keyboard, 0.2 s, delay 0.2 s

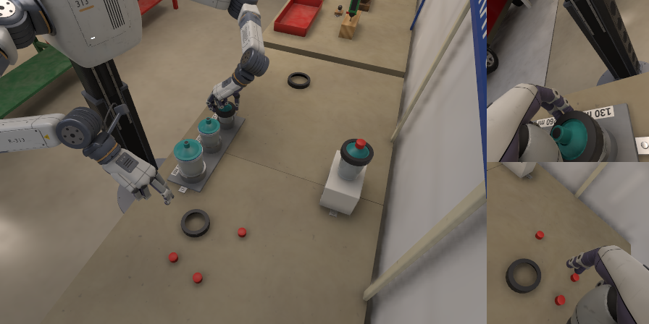R -243 638 421, 0 100 0, 92 0 -40, 96, tips 15 -10 124, 24 104 125, 6 105 126, -9 40 66, -21 39 59. L -72 738 851, 0 100 -1, 100 0 2, 65, tips 15 -5 124, 24 -86 125, 6 -86 125, -10 -43 55, -22 -42 51. Base. Camera 1731, 0 78 63, 100 1 0

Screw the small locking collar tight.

L> x15
